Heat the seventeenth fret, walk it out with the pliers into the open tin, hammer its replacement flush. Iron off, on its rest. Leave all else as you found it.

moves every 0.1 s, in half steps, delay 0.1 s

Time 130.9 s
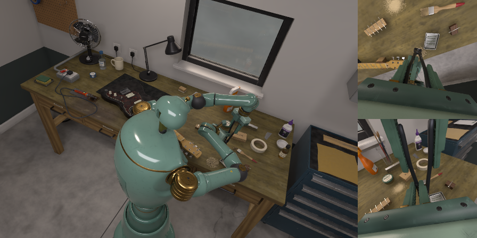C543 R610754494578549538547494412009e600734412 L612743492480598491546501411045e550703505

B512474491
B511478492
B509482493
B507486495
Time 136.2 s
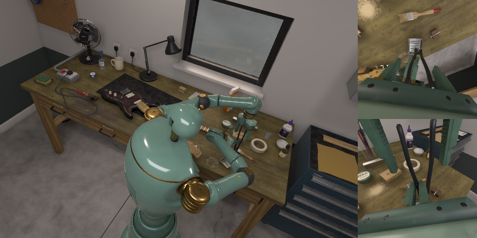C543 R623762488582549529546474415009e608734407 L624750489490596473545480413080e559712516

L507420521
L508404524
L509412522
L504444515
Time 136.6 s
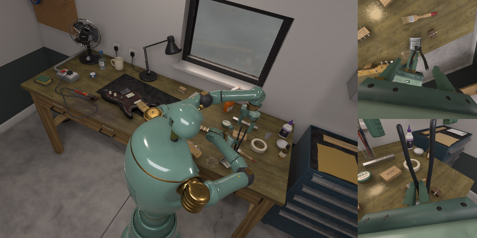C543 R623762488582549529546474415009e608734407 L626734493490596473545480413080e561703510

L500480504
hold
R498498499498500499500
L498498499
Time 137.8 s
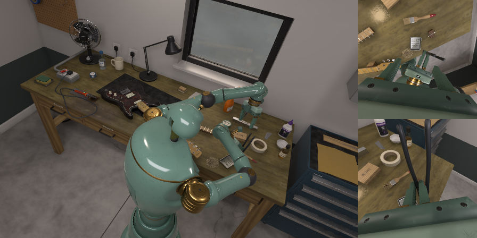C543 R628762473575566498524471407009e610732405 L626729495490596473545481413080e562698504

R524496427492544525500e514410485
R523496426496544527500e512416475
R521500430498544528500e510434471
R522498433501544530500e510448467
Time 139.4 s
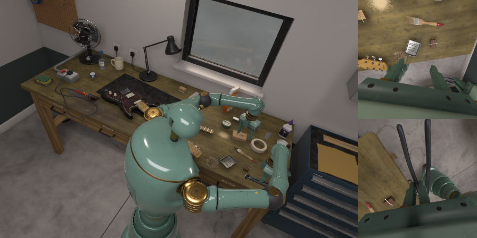C543 R646766422484598486435479427009e621710367 L627748484497599485573492432066e560706513

R525510450531536504500 L501592447520450501500
R526512452533536501500 L502588450520452501500
R527510453534536499500 L500560464514466498500
R527510453534536499500 L499524484
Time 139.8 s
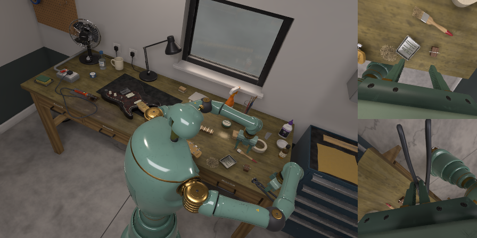C543 R653768411482597515417493444009e618715348 L628768474499600499592500461062e563711508

R518504469525526499500
R507500486
hold
L499500502
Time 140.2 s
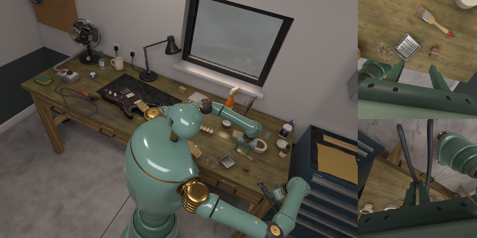C543 R656770405486594531410501456009e614719335 L628769473500600500593500463062e564712507

hold
B502498500
B506495500
R500498500 B511491501
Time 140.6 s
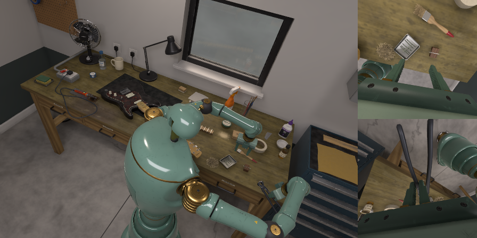C543 R657769405486594531410501456009e614719335 L628769472501600500593500463062e564712507

B515487501
B518484501
B519483501
B519484501
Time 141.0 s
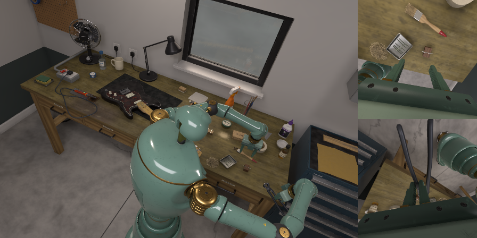C543 R666770403486594531410501456009e622719334 L637769470500600500593500463062e571712505

B518486500
B514488500
L497498501 B509492501
hold
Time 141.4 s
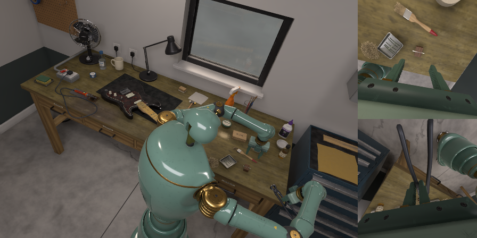C543 R674770401485594531410500456009e631719331 L646769468500600500593500463062e580712502

hold
hold
hold
hold
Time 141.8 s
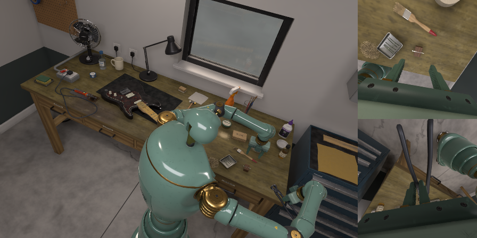C543 R674769401486594531410501456009e633719331 L646769468500600500593500464062e582712502

hold
hold
L498540499
L501584498
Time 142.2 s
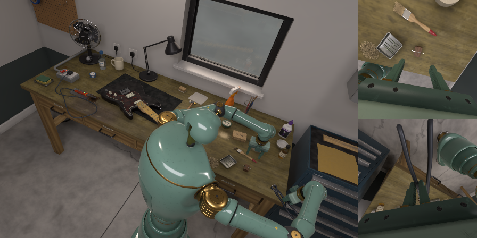C543 R674769401486594531410501456009e633719331 L646769468501600500593499464062e582712502

L501598498
L501588498
L498576499
L496564498
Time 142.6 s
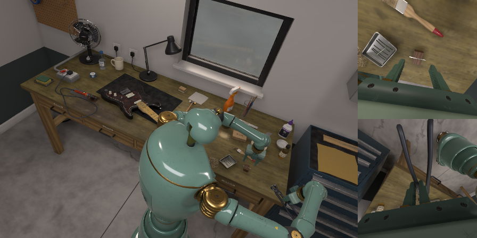C543 R675770401486594531410501456009e633719331 L646790468500600500593500464062e582723501

L498538499
hold
hold
hold
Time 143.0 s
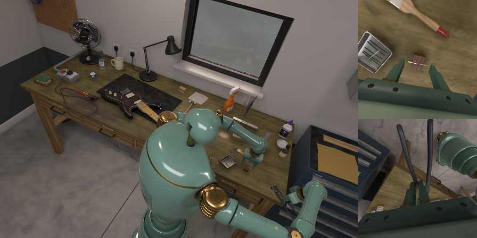C543 R675770401486594531410501456009e633719331 L646797468500600500593500463062e582729500

hold
hold
L500498500
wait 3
L499504502500500500472
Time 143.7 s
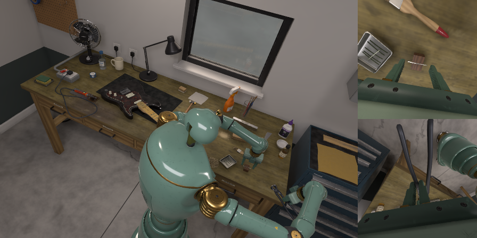C543 R675770401486594531410501456009e633719331 L646796468500600500593500463062e582729500

L499508502
L497510501
L498508499
hold
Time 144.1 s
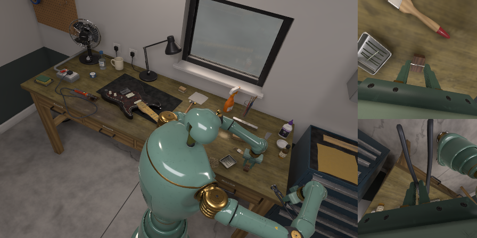C543 R675770401486594531410501456009e633719331 L646798468500600500593500463034e582730500

hold
hold
L498500499
L498502499
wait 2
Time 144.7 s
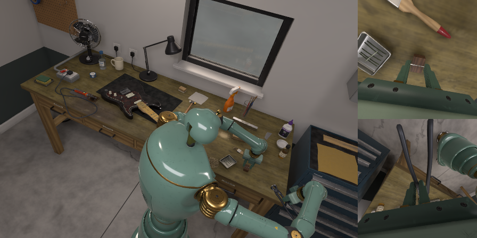C543 R675770401486594531410501456009e633719331 L646799468500600500593500463034e582730499

L499500502
hold
hold
L498498499
hold
L498500499
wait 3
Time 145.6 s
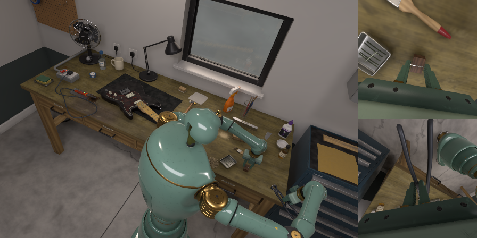C543 R675770401486594531410501456009e633719331 L646799468500600500593500463034e582730499

hold
L500502500
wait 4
L497500501
L497496501500500500528
hold
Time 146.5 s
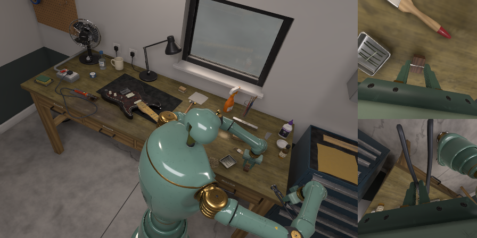C543 R674770401486594531410501456009e633719331 L646799468500600500593500463034e582730499

hold
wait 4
L498500499
L498504499
hold
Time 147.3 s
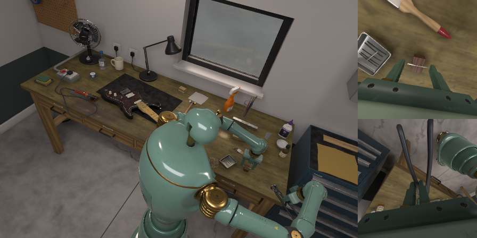C543 R675770401486594531410501456009e633719331 L646799468500600500593500463062e582730499

L500500500
hold
hold
hold
L498500499
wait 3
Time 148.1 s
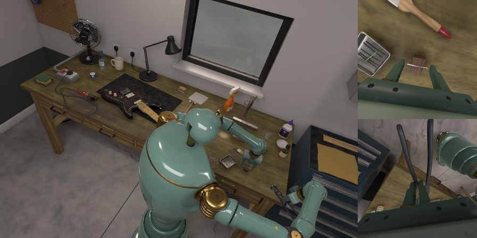C543 R675770401486594531410501456009e633719331 L646800468500600500593500463062e582731499

hold
L500500500500500500497
hold
L498500499500500500497
hold
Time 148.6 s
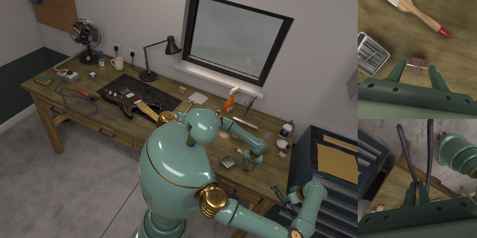C543 R675770401486594531410501456009e633719331 L646800468500600500593500463056e582731499

L497498501500500500497
hold
L500498500500500500497
hold
